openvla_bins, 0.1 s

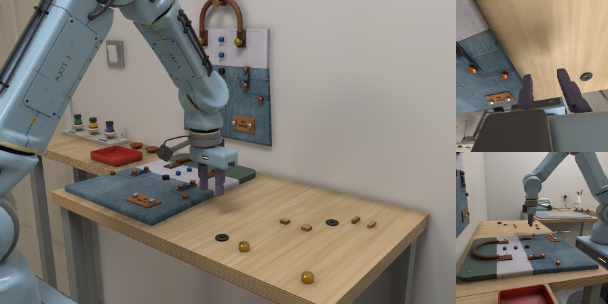R -48 69 981, 1 96 28, 71 19 -68, 37. Camera 393, -1 -96 -27

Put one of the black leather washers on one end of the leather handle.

132 133 111 129 125 127 132
